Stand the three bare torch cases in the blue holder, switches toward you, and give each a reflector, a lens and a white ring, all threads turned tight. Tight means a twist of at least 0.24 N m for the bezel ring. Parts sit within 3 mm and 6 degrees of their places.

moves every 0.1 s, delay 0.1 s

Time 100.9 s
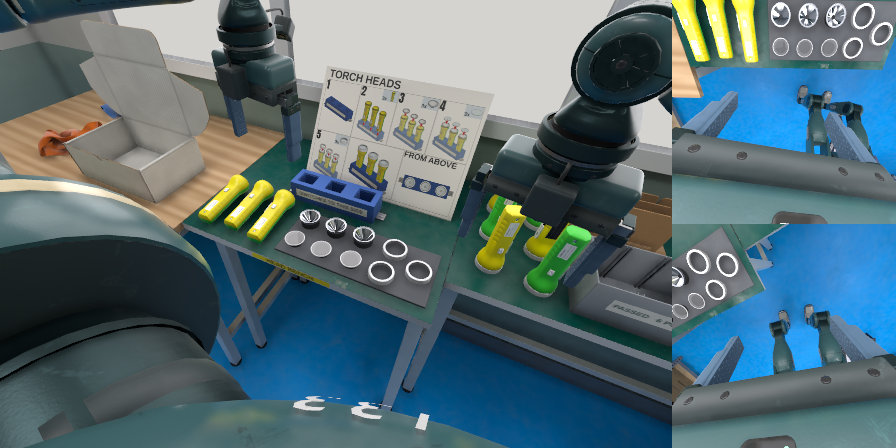C544 R552575309500600500578500438110e601531252 L473566358499600501578501438110e408515320 E538544

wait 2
L499500500500499500500
L498501499499498499500
L497502499499497498500
L495504498499496498500e494506497
L495505498498495497500e493507496
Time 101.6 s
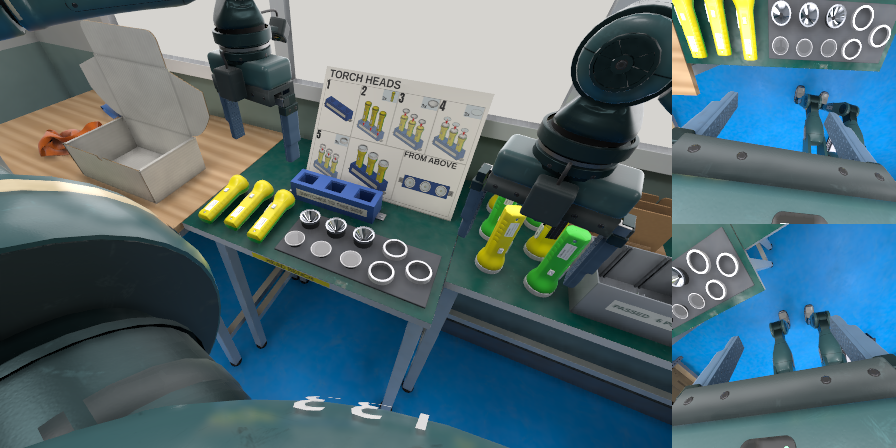C544 R552575309500600500578500438110e601531252 L472567358501600500581499441110e407517320 E538544

L496505497498494496500e492510496
L496506496497494496500e491515497
L497508495497493496500e491516497
L499510494496493495500e491518497
L502510493495494494500e492521498
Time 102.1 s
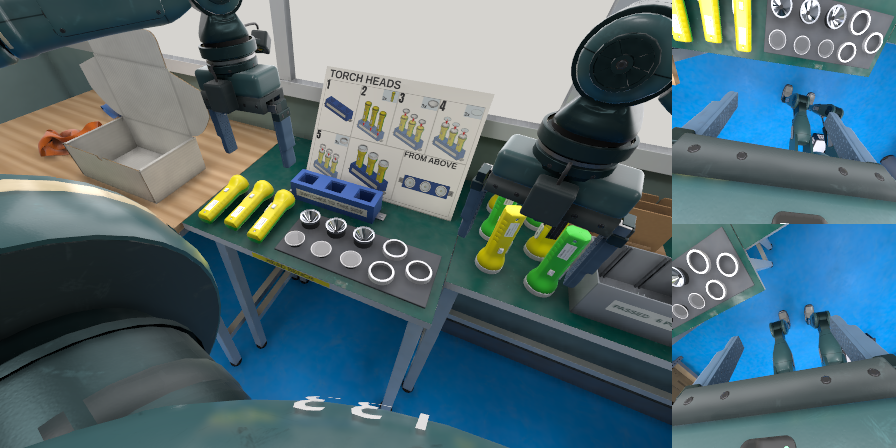C544 R552575309500600500578500438110e601531252 L470571355511599495587488453110e401526318 E538544

L505511491495494494500e494522499
L509512490494494494500e495524500
L513511489494495494500e499526504
L518511487494497494500e503526507
L523510486493498494500e505528508
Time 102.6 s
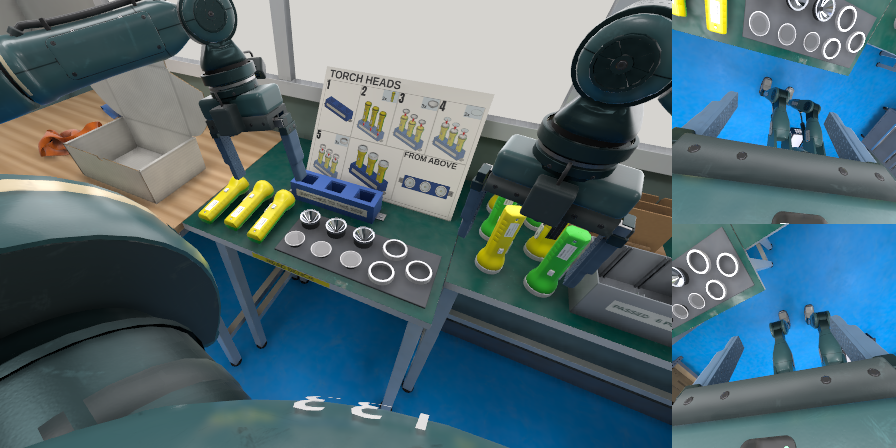C544 R552575309500600500578500438110e601531252 L476577350523596486589473464110e400539319 E538544

L526508484493499494500e509527511
L530505483494501495500e513523513
L532503481495502496500e517519515
L534500480495503497500e521517517
L534498478496505498500e524514518
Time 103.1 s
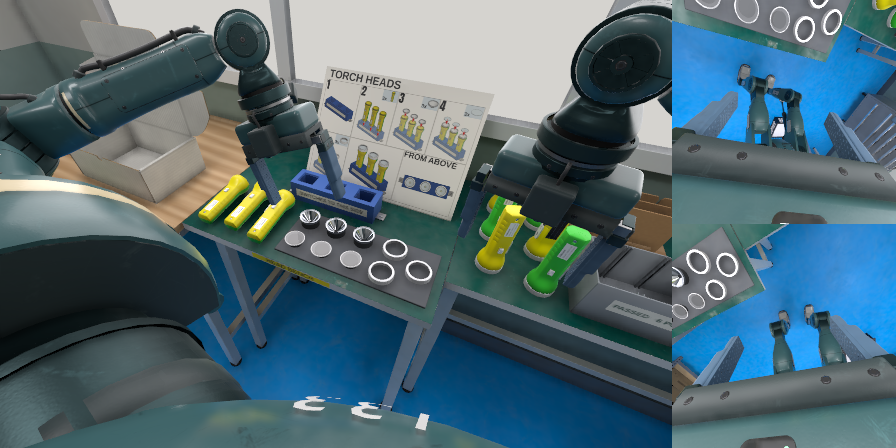C544 R552575309500600500578500438110e601531252 L490580341531592476586462466110e406550325 E538544

L534496477497506499500e527508519
L533495476499506500500e529503519
L531493476500507501500e528500518
L527493476502507502500e530494517
L524493477503507503500e530490516
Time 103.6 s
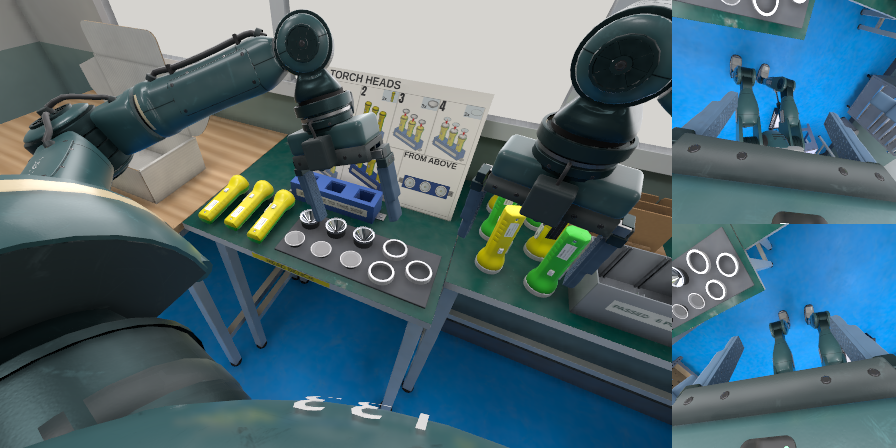C544 R552575309500600500578500438110e601531252 L509577327526592470582462456110e425553337 E538544

L521493478504507504500e529486514
L517493480505506504500e528481511
L514494482507505505500e526480510
L511495483508504505500e526479509
Re500502500 L508495486508504506500e523477506
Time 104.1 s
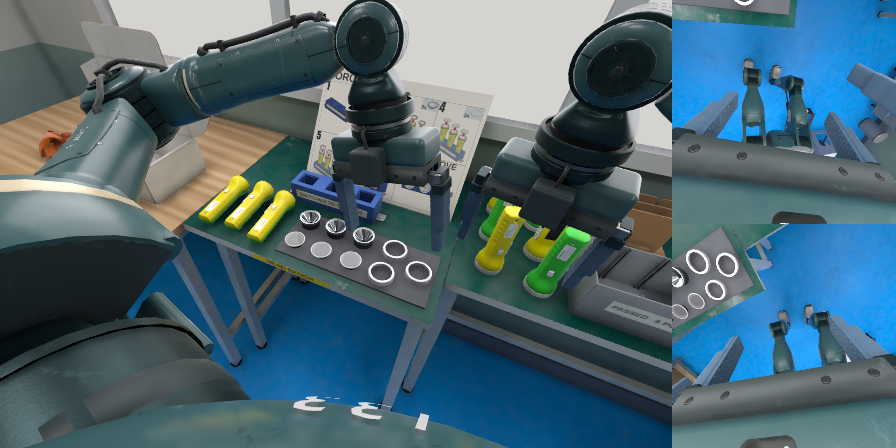C544 R552575309500600500578500438110e601531252 L518575317516596477579474445110e438546342 E538544

L506496489508503506500e520476504
L504497491508502505500e517479502
L502498493507502504500e514480500
L501498495507502504500e513481499
L501498497507501504500e511482499
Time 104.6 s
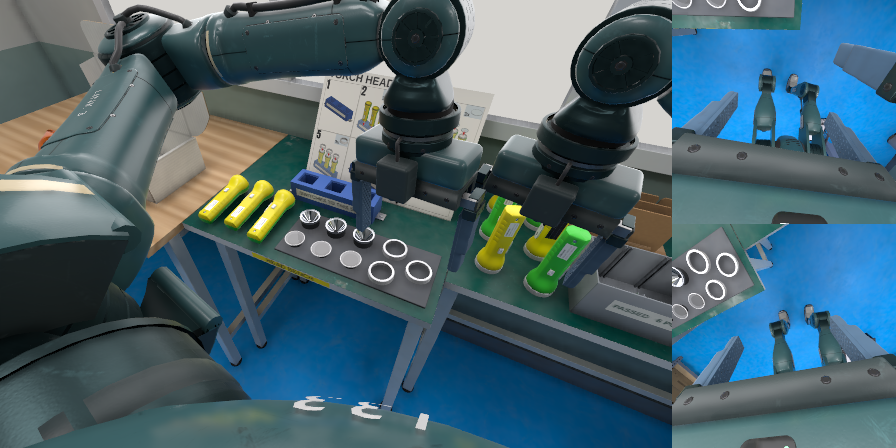C544 R552575309500600500578500438110e601532252 L520573312505599491578490439110e449533344 E538544

L500499498506500503500
L500499499504500503500e507487498
L500499500503500502500
hold
hold
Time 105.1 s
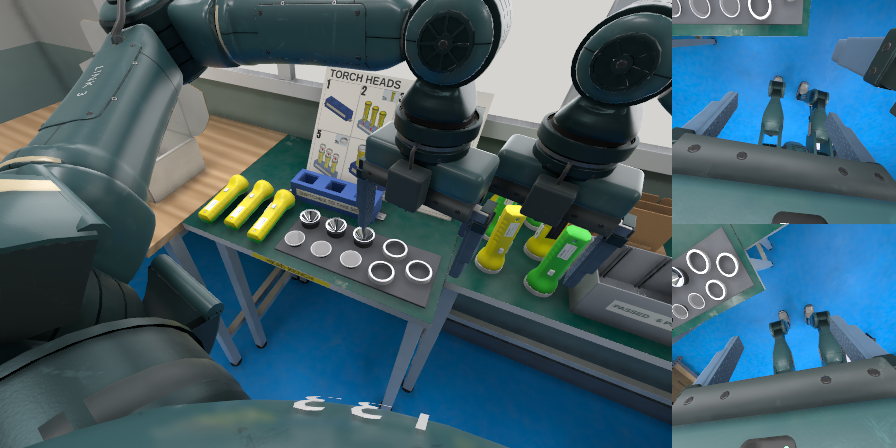C544 R552575309500600500578500438110e601532252 L520572311500600500578500438110e454525343 E538544

hold
B500501500
B501504501
B503507502
B504511504
B505514505
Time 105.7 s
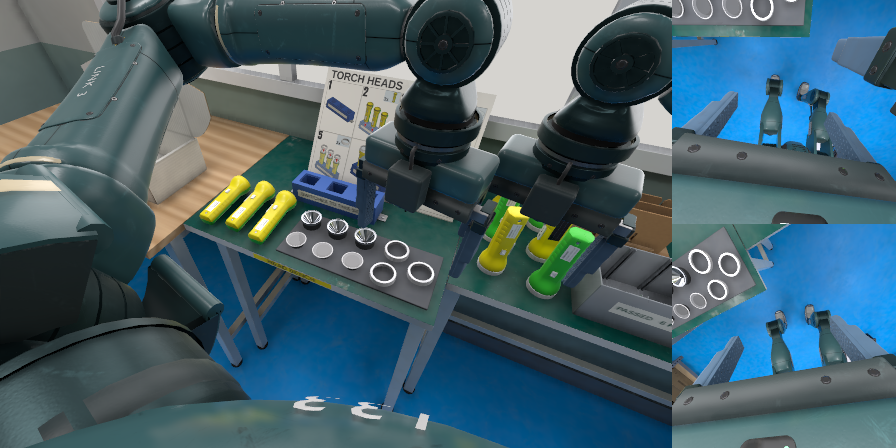C544 R552575309500600500578500438110e600532253 L520572311500600500578500438110e453525344 E538544

L499500500 B506517505
B507520506
L500500500 B507524507
B508526508
B509528509
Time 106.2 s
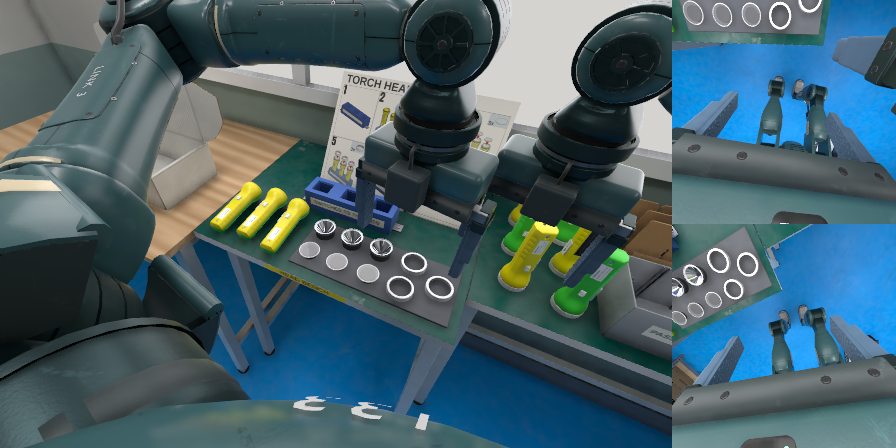C544 R552575309500600500578500438110e600532252 L520572311500600500578500438110e453525343 E538544

B510530510
B511533511
B511534511
B512536511
B512536511
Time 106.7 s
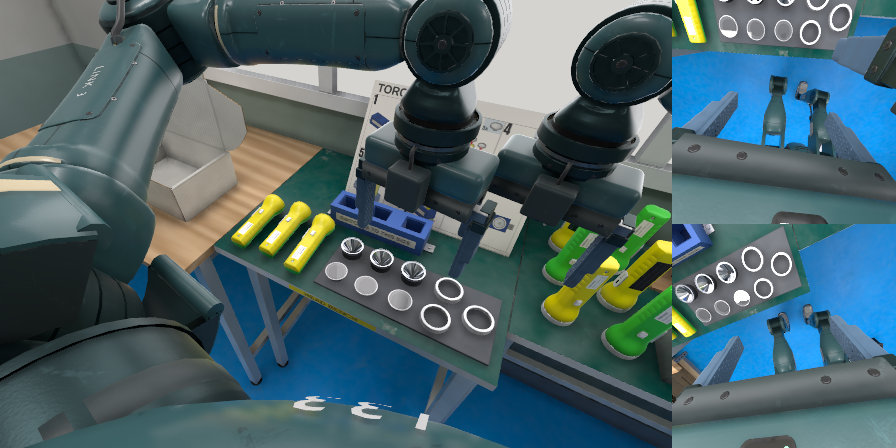C544 R552575309500600500578500438110e599532254 L520572311500600500578499438110e452525345 E538544

B512537512
B512538512
B513539512
B513539512
B512538512
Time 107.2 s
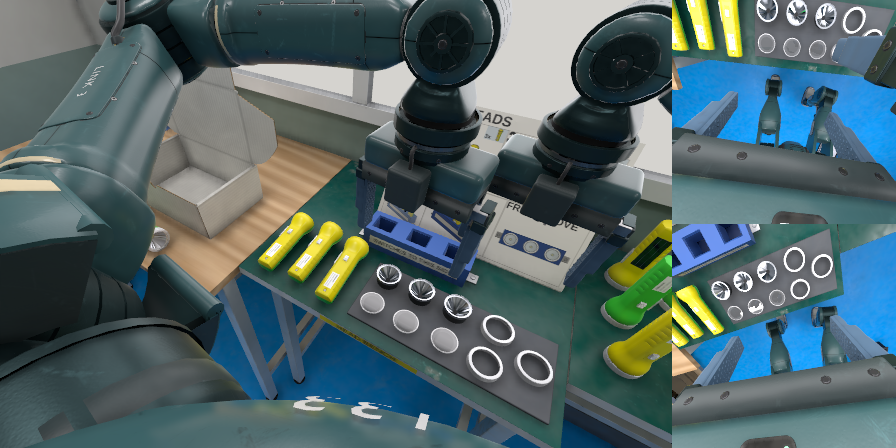C544 R552575309500600500578500438110e601532252 L520572311500600500578499438110e454525343 E538544

B512537512
B512536512
B512535511
B511533510
B510531510
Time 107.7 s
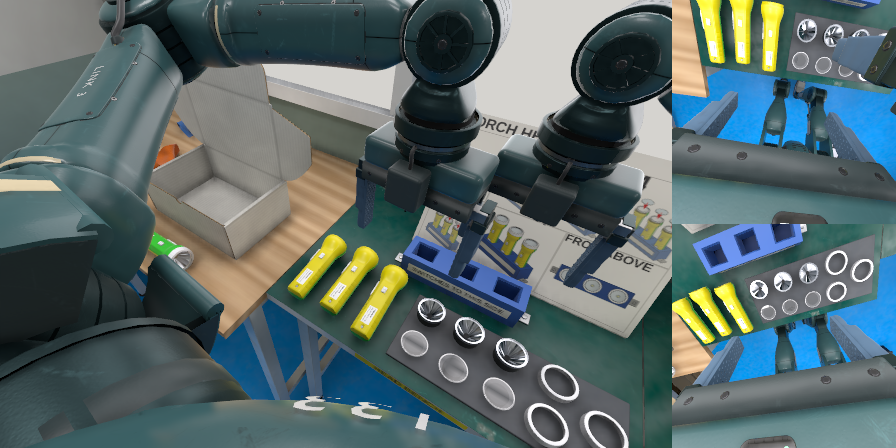C544 R552575309500600500578500438110e601532252 L520572311500600500578499438110e454525343 E538544

B509530510
B509528509
B508525508
B508522507
B506518506
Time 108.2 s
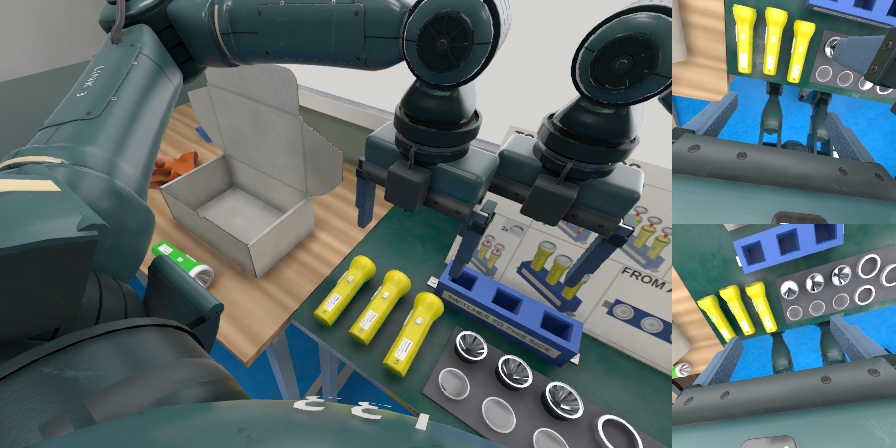C544 R552575309500600500578500438110e601532252 L520572311500600499578499438110e454525343 E538544

B505515505
B504512503
B503509502
B502506502
hold
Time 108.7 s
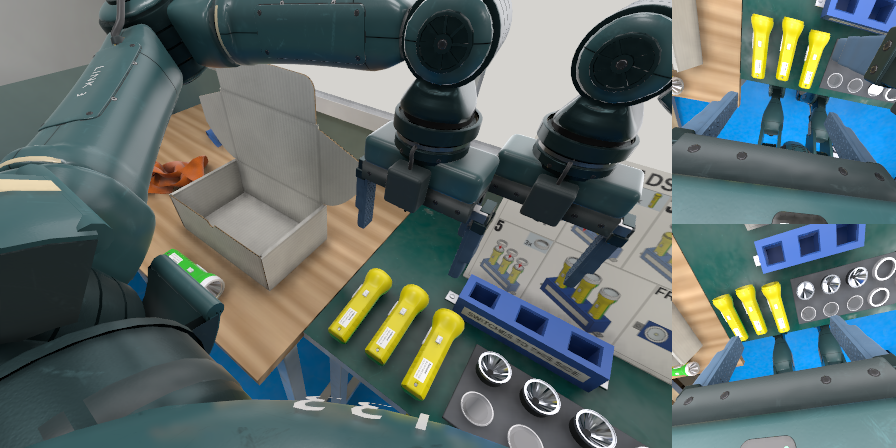C544 R552575309500600500578500438110e601532252 L520572311500600499578499438110e454525343 E538544

hold
hold
E493499
E471497
E439494
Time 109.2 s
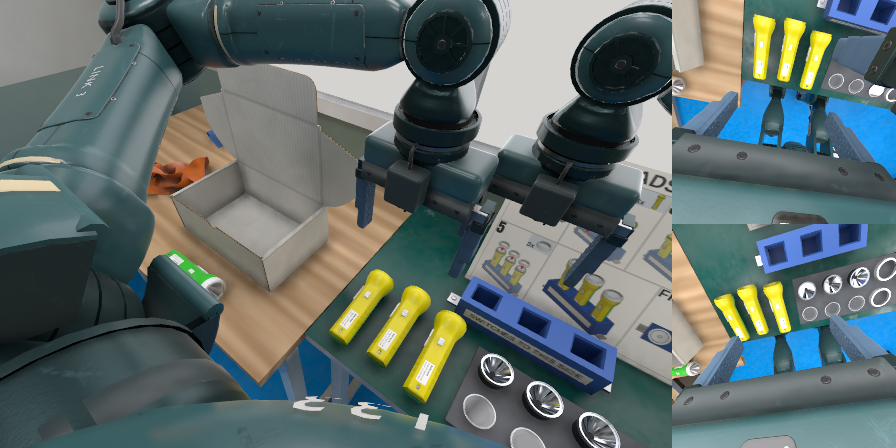C544 R552575309500600500579500438110e600532253 L520572311500600500579500438110e453525343 E538544

E407491
E385489
E382488
E395490
E426493
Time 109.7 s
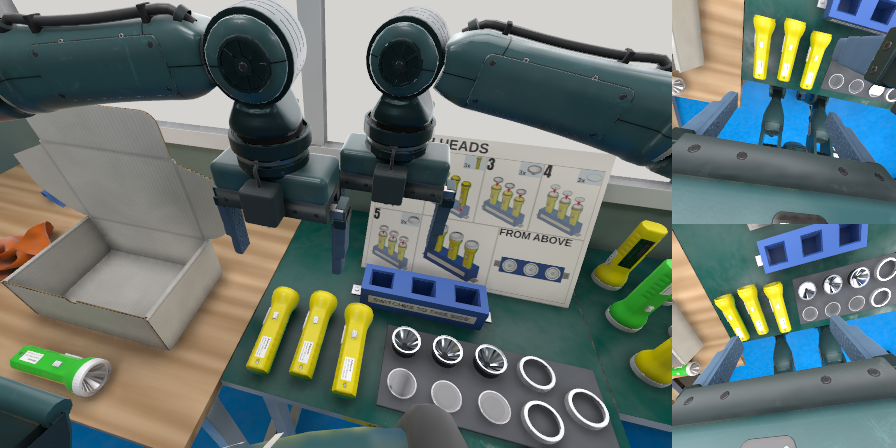C541 R503576324500600500599500487110e574533300 L475573309500600500599499487110e401527303 E507541

hold
hold
hold
hold
hold
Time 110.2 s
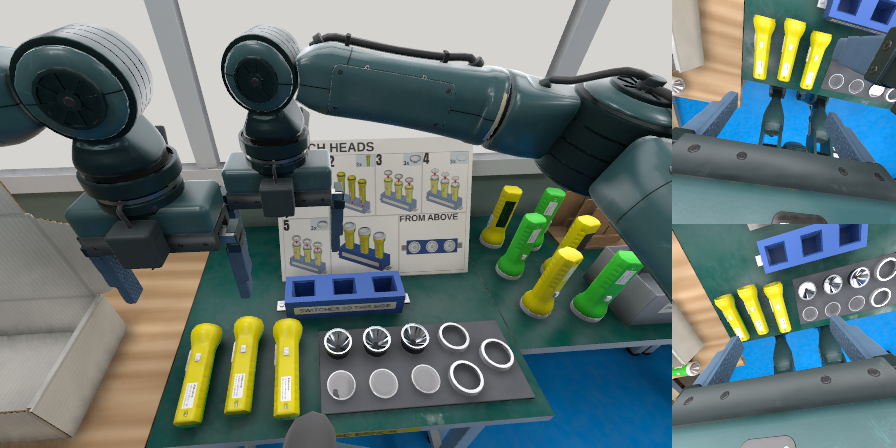C540 R484576323500600500600500507110e558533313 L459573303501600500600499507110e388527282 E496540

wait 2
R513502499500500500460 L506510502496499500460
R527503497500500500460 L513521505491499499460
R541505496500500500460 L520531508487499499460
R550506495500500500460 L523539509484498499460
R554506495499500500467 L523543509483498498461
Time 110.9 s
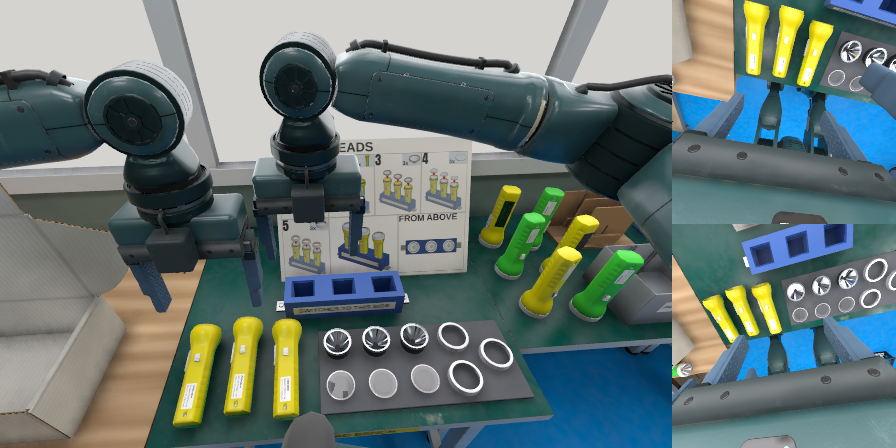C540 R495578322500600500600500507090e569535312 L464582305502599488600500508091e393532288 E496540

R556506494 L521546508484498498500
R556507494e552505478 L518547507488498499500e523527515
R556507494e551504473 L516548506491499499500e522525512
R557506494e548505469 L513548505493499499500
R556506494e546507465 L510546504494499499500
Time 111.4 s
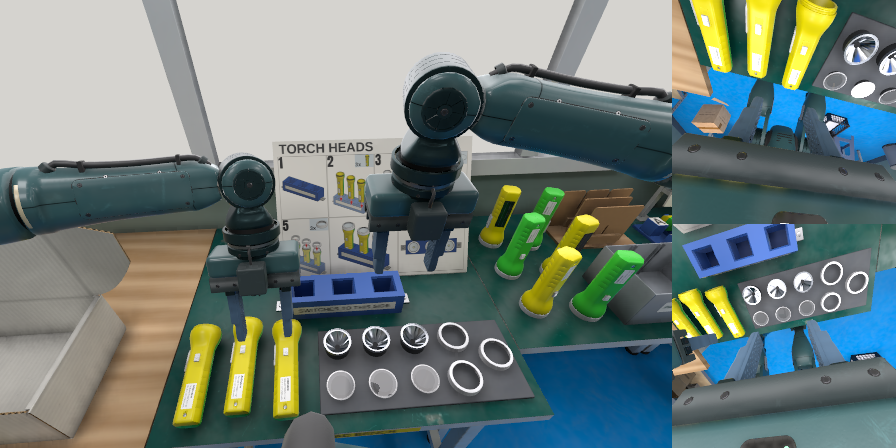C540 R525581318499600500600501507057e598539302 L475607309505592461599500512052e407547298 E496540

R556507494e543507461 L506536503496499499500
R556507494500499499500e540505457 L504524501497500500500
R554506494 L502511501
R550506495
R539505496 L500499501
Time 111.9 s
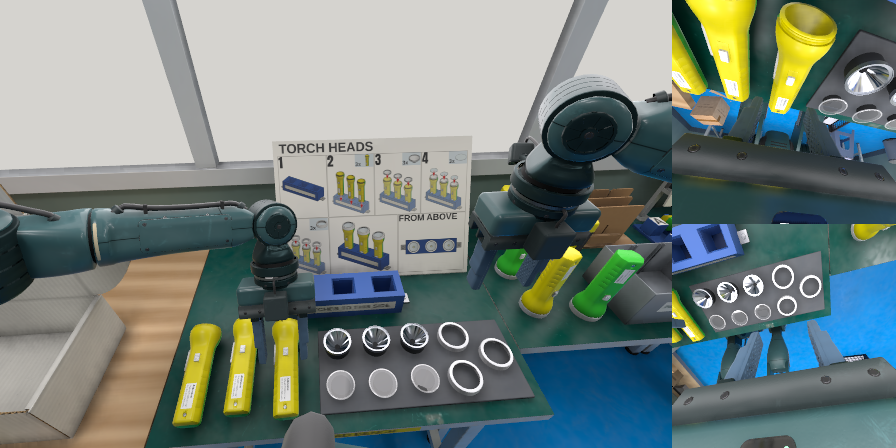C540 R556585315500600500600500508057e621542279 L478624310505588453599501512052e413557300 E496540

R527503497
R514501499 L500500500
hold
hold
hold
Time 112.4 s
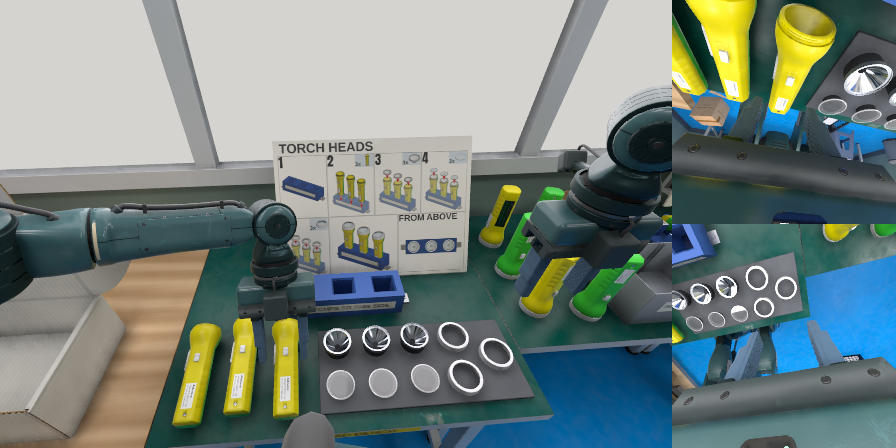C540 R569586314500600500600500508057e627543268 L478623311506589454599500513052e413557300 E496540

hold
L500509500
L500519500
L499524500
L499524499500501500500
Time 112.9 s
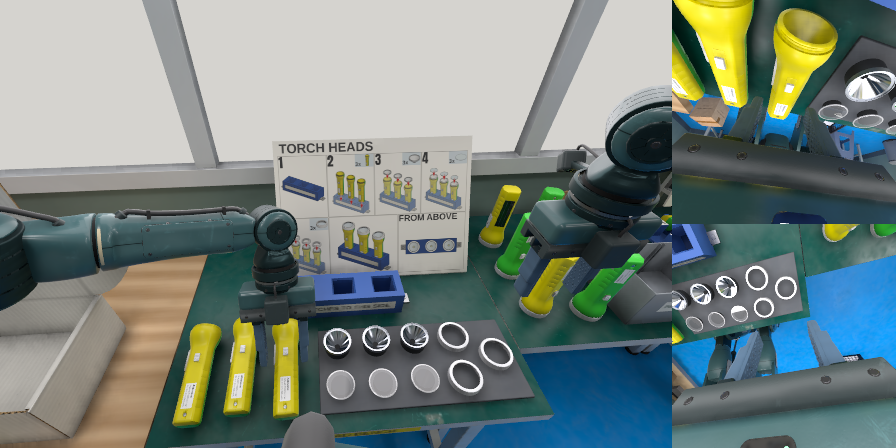C540 R569586314500600500600500508057e627543268 L478629311505589454599500513052e414560299 E496540

L500521500
L500518500
L500511500
hold
hold
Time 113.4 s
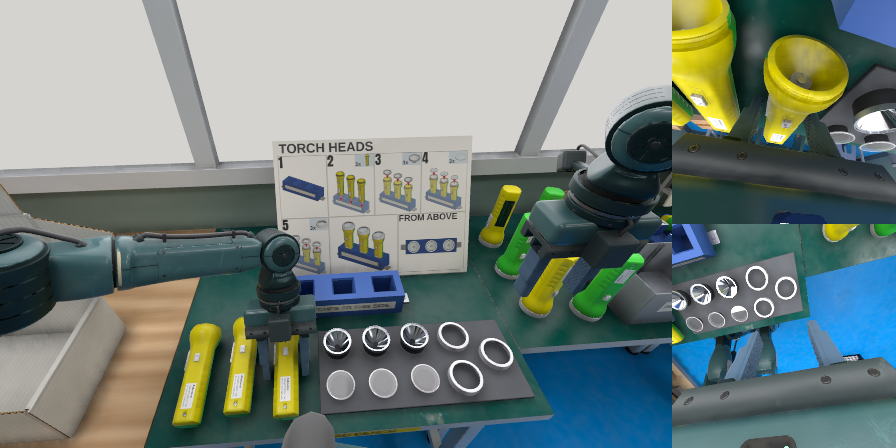C540 R569586314500600500600500508057e627543268 L478638310505589454599500512052e416565299 E496540

hold
L499500500500500499460
L499500500500500499460
L500500500500500500460
L500500500500500501460
hold
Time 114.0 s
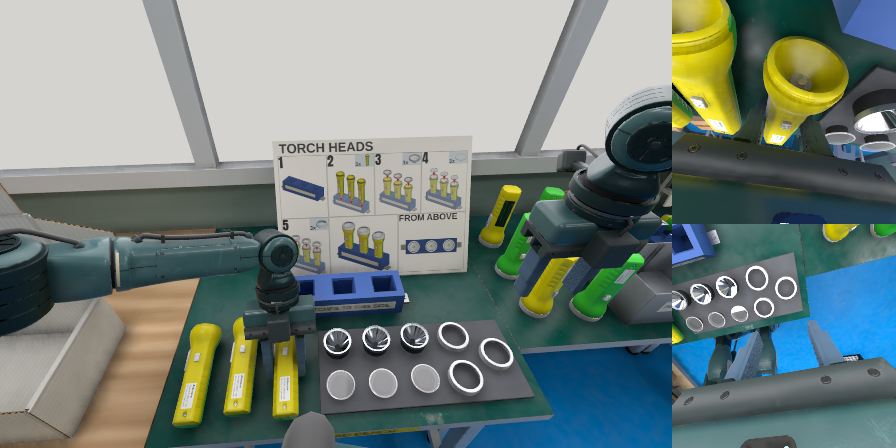C540 R569586314500600500600500508057e627543268 L478638311505589454599500512040e416565299 E496540

hold
L500493500502500500500
L500480502506501500500
L504469506512501501500
L509463510517500502500e495469504
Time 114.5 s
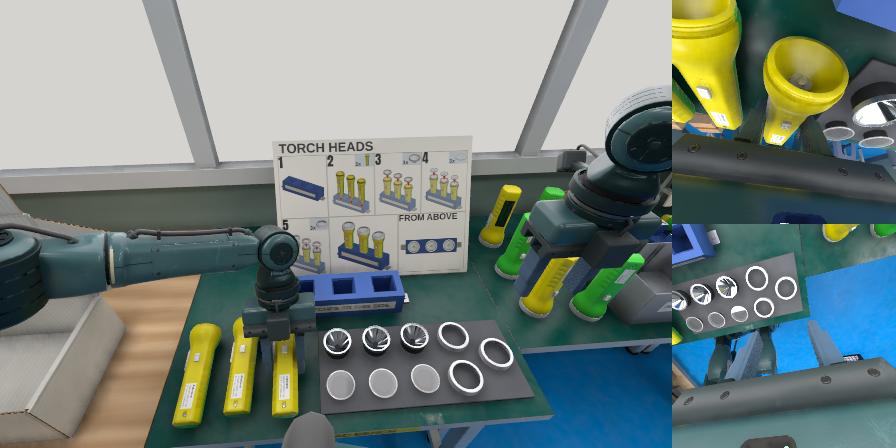C540 R569586314500600500600500508057e627543268 L478632311505592460599500511040e413559299 E496540

L517465516521500502500e503469506
L525471522526501502500e512471508
L530475525529501502500
L532476527530501503500
L533478527530501503500
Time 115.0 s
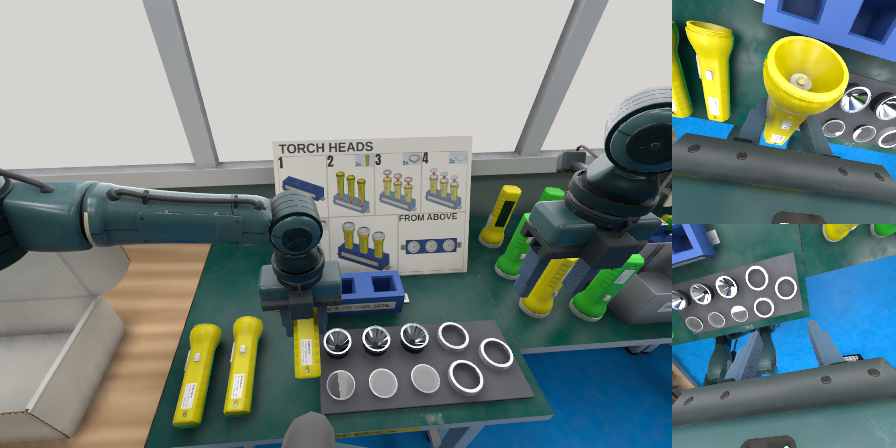C540 R569586314500600500600500508057e627543268 L489617321501600501599499510040e418546302 E496540

L534480528530501502500
L535484528530500502500
L535489528530500502500e546492504
L536493528530501503500e550496501
L537495528530501503500
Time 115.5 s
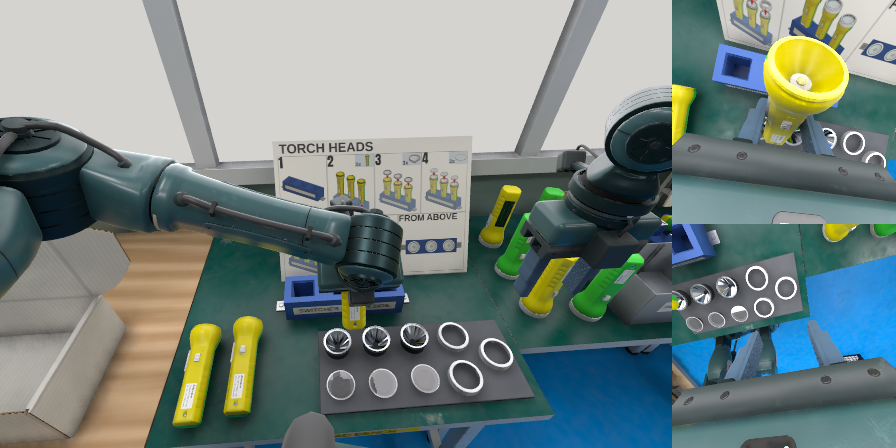C540 R569586314500600500600500508057e627543268 L508607336496584554600499509040e439539306 E496540

L532497524526501502500
L524497518520501501500
L514498511512500501500
L505500504505500501500
hold
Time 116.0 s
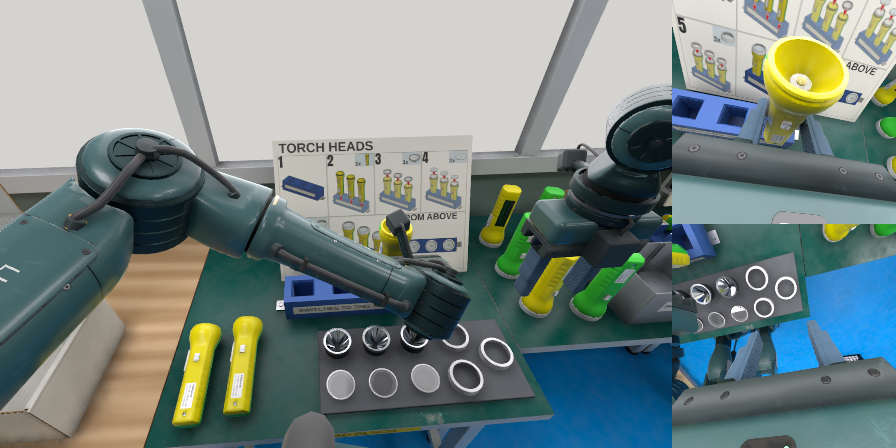C540 R569586314500600500600500508057e627543268 L523605348494553584600500508040e460542304 E496540

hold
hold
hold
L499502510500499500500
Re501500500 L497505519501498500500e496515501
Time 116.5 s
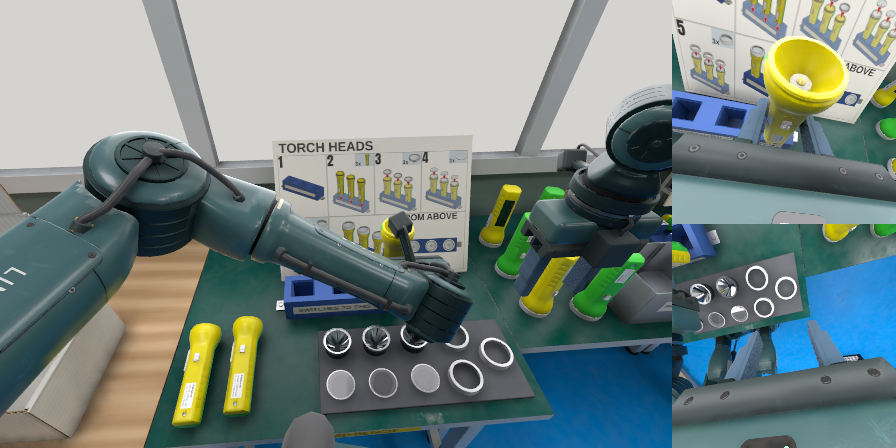C540 R569586314500600500600500508057e627543268 L523605349493553584600500508040e460542304 E496540

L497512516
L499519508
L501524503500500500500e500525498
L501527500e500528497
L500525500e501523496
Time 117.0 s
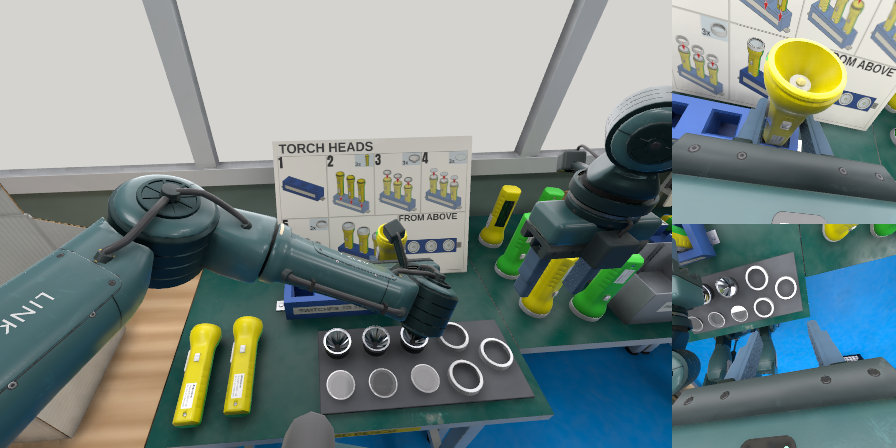C540 R569586314500600500600500508057e627543268 L522616354492553585600500510040e460555304 E496540

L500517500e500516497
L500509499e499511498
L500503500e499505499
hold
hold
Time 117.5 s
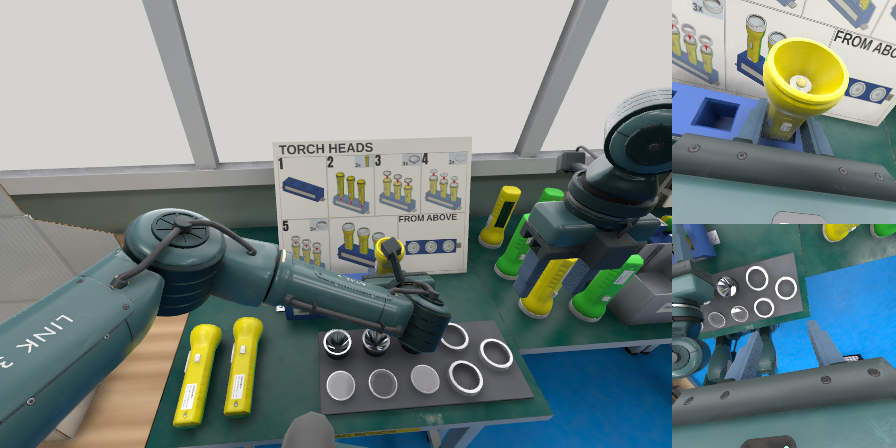C540 R569587314500600500600500508057e627544268 L522622354492553585600500510040e460561303 E496540

L500500500500500500512
hold
hold
L500500500
L500499498
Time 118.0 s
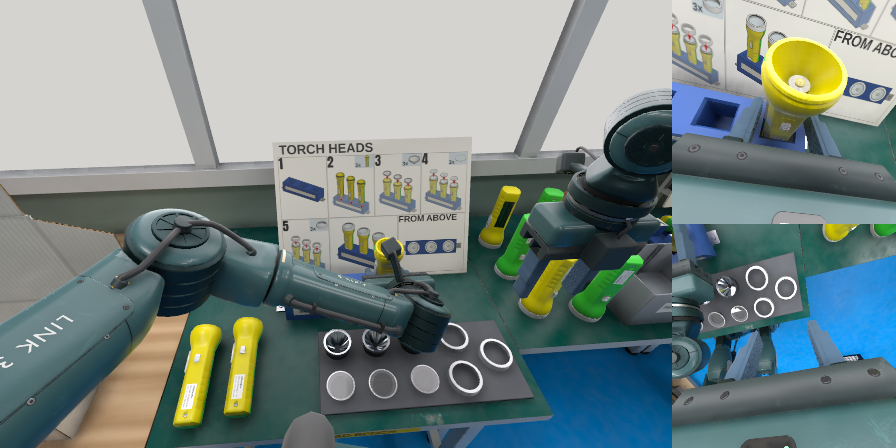C540 R569587314500600500600500508057e627543268 L522622354492553585600500510052e460561303 E496540

L501493489
L501487479
L495485473496500499500e491487505
L487486470491500499500
L477491475482499499500
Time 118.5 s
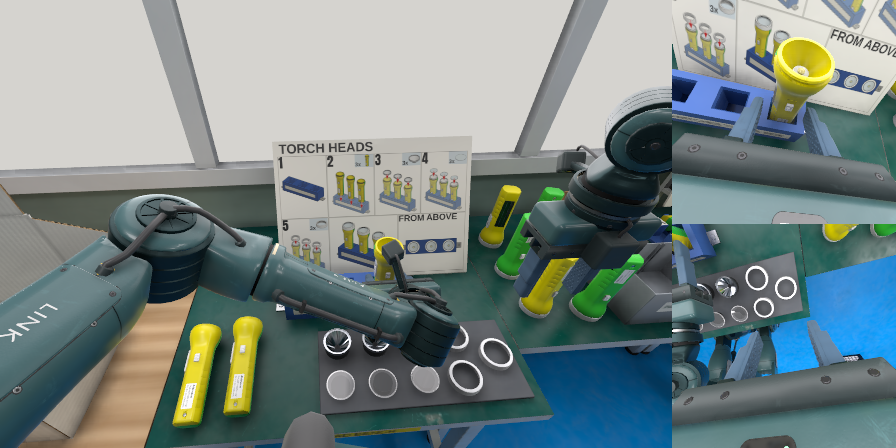C540 R569586314500600500600500508057e627543268 L521616344493556582600499509052e458557304 E496540

L468498481474499499500
L463501483471500498500
L461501482470501497500e451491499
L461501480470500497500e451495495
L460502480470500498500e456500492
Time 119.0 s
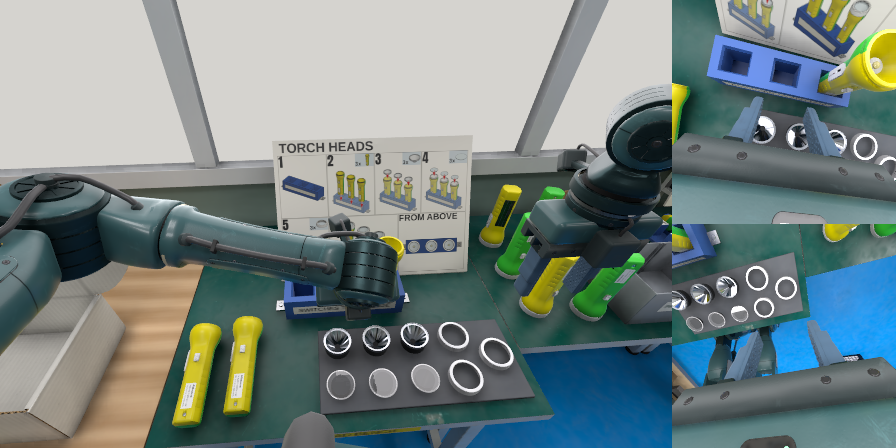C540 R569586314500600500600500508057e627543268 L502614333496588546600500509052e435552306 E496540

L458506479470501498500e458504489
L456509479470500498500e458508486
L454514478470500498500e462512484
L452517477470500498500e466512483
L453518478471500498500
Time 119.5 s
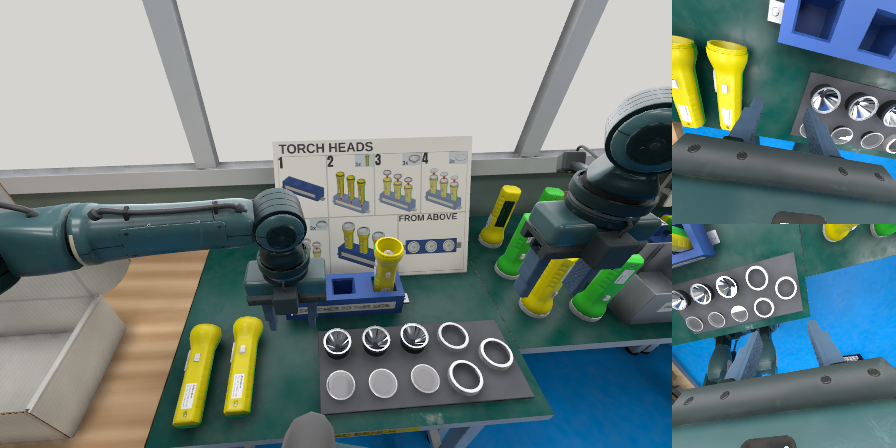C540 R569586314500600500600500508057e627543268 L479619321500600492600500508052e412555299 E496540

L457517479473500498500
L466512483478500498500
L476508489485500499500
L488504495493500500500
hold
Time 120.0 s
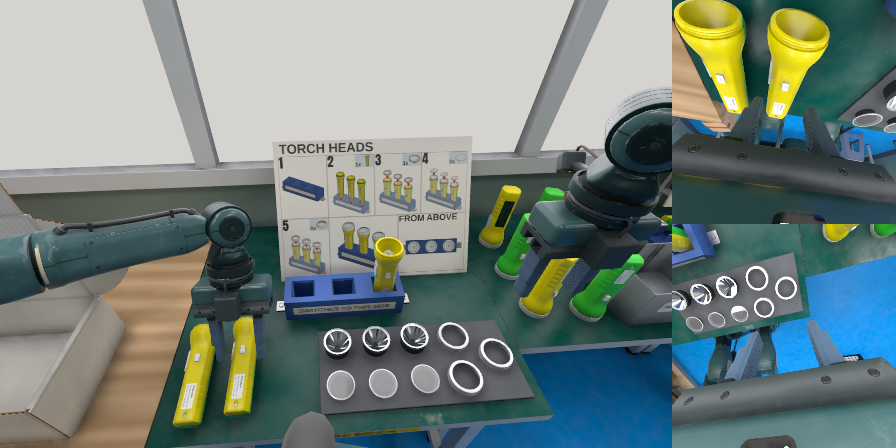C540 R569586314500600500600500508057e627543268 L460626312504589454600499508052e401562292 E496540

hold
hold
L500508500
L500516499
L499520499
L499520500500499500500
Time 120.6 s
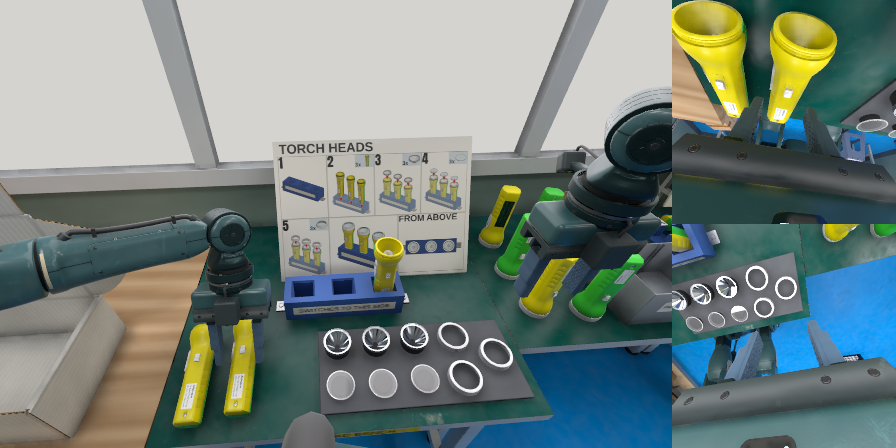C540 R569586314500600500600500508057e627543268 L460629311504589454600500508052e401564292 E496540

L500518500
L500515500
L500509500
hold
hold
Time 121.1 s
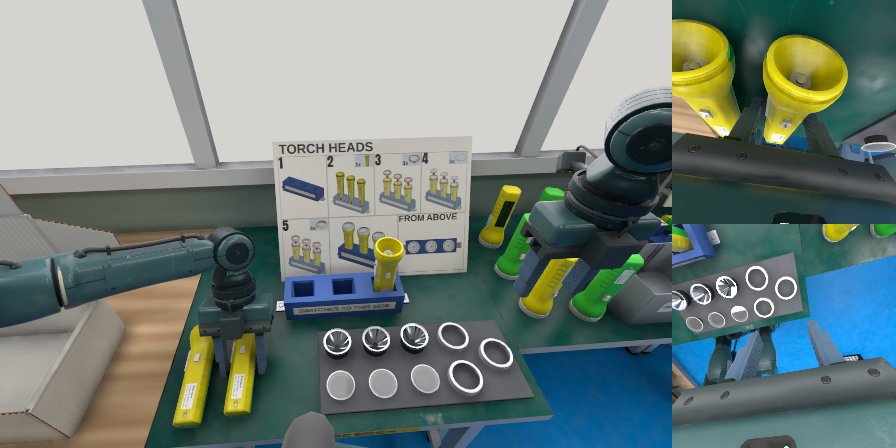C540 R569586314500600500600500508057e627543268 L460638311504589454600500509052e403568291 E496540

hold
L500499500500500500460
L500500500500500500460
L500500500500500500460
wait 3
L500500500500500500460
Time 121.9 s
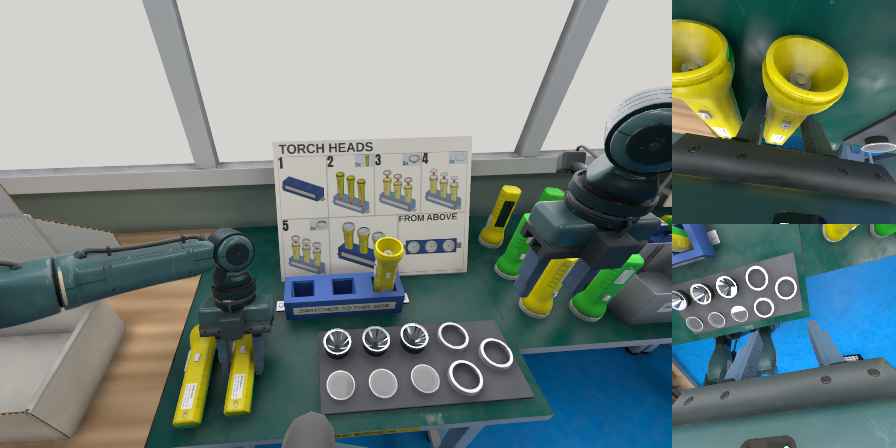C540 R569586314500600500600500508057e627543268 L460638311504589454600500509040e403568291 E496540

L500500500500500500490
L500493501502500500490
L500481502506500501490e491485499
L503470505512500501500e488478499
L508463510517500501500e490476500
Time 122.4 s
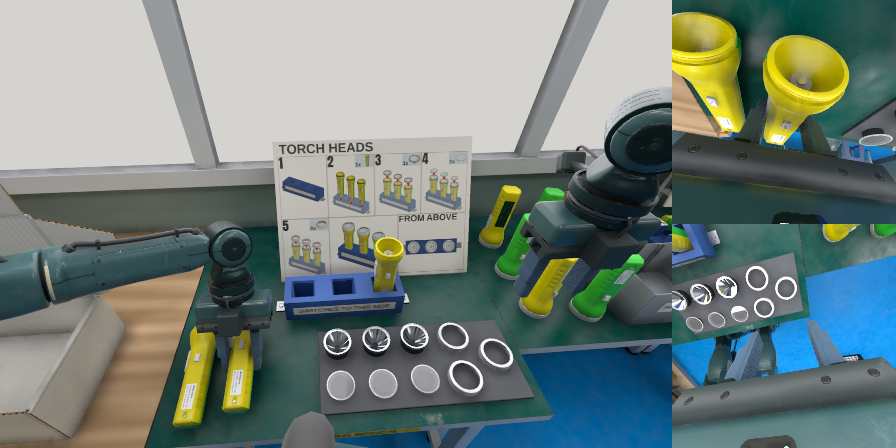C540 R569587314500600500600500508057e627544268 L460633312503592460600500509040e401565291 E496540

L516464515521500501500
L524470521526500502500
L529475525529500502500
L531476526530500502500
L532477526530500502500
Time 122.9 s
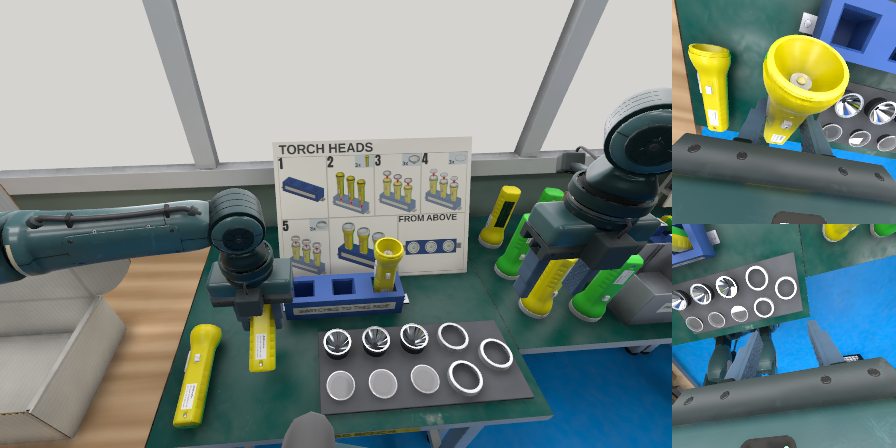C540 R569587314500600500600500508057e627543268 L473615324499599512600500509040e403553295 E496540

L532480526530500502500
L533485526530501502500e531493515
L534489526530501503500e536497515
L536492527530500503500e541503514
L536495527530500502500e545505512
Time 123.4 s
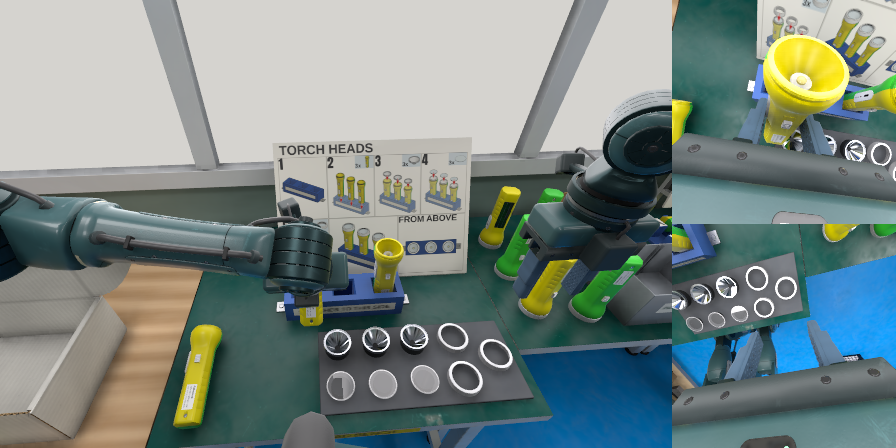C540 R569587314500600500600500508057e627543268 L490607337495580559600500508040e417550302 E496540

L531497522526500502500
L523497516520500501500
L513498509512501501500
L505500504505501501500
hold
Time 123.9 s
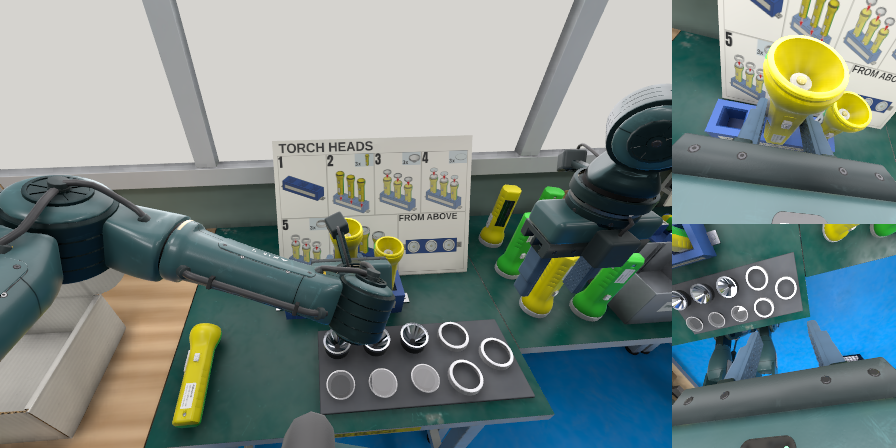C540 R569586314500600500600500508057e627543268 L503605346494553585600500507040e436553306 E496540

hold
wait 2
L498503509500499500500
L497507518500498500500
L498514515
L500519506e505508499
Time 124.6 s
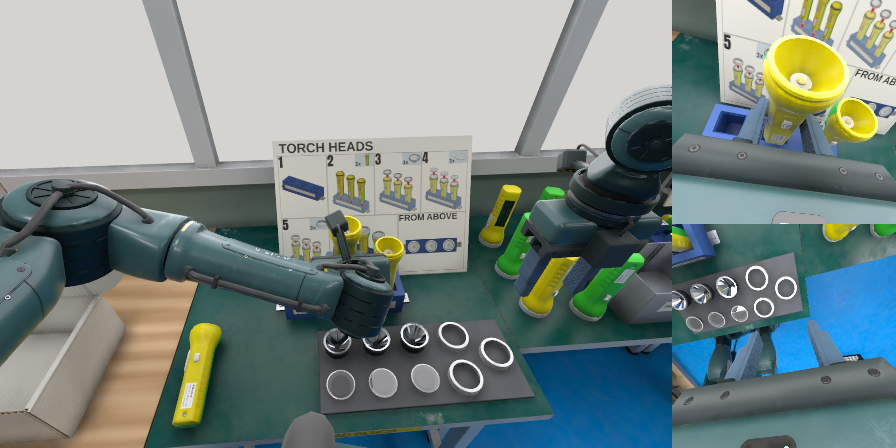C540 R569586314500600500600500508057e627543268 L502607351492553584600500509040e436555305 E496540

L501524501
L501527500
L500524500
L500516500
L500508500
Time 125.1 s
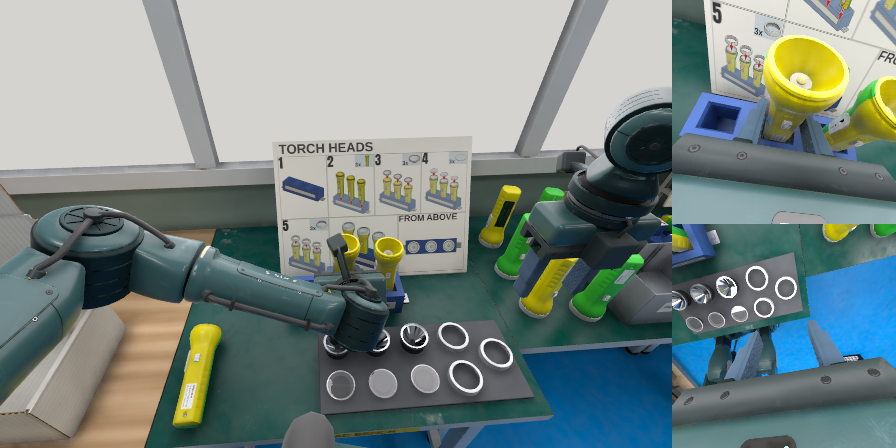C540 R569586314500600500600500508057e627543268 L502620352492553584600500509040e438562304 E496540

hold
hold
L499500500500499500512
hold
hold
